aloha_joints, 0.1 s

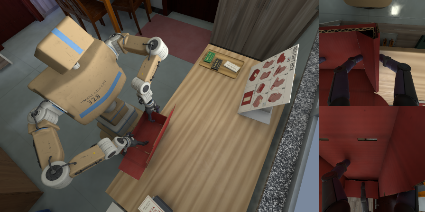R joints 94 30 -108 108 -46 3 -17, 369 -80 16, 0 48 -88, -100 -5 -2, 106, tips 0 -62 146, 0 60 147. L joints 108 7 -112 107 -65 -4 104, 389 91 37, 21 -5 -98, -8 99 -7, 36, tips 0 22 145, 0 -30 147. Torso joints 415. Base. Camera 701 -179 962, -32 33 -89, 83 54 -10
[1.882, 0.127, -1.963, 1.873, -1.135, -0.075, 1.809, 0.28, 0.000, 0.022, 0.145, 0.000, -0.030, 0.147, 1.639, 0.532, -1.879, 1.877, -0.797, 0.052, -0.305, 0.84, 0.000, -0.062, 0.146, 0.000, 0.060, 0.147, 0.415, 0.000, 0.000, 0.000]

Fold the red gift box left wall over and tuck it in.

[1.896, -0.011, -1.973, 1.754, -1.223, 0.011, 1.841, 0.27, 0.000, 0.020, 0.144, 0.000, -0.029, 0.147, 1.630, 0.521, -1.885, 1.845, -0.806, 0.083, -0.301, 0.82, 0.000, -0.059, 0.146, 0.000, 0.060, 0.147, 0.415, 0.000, 0.000, 0.000]
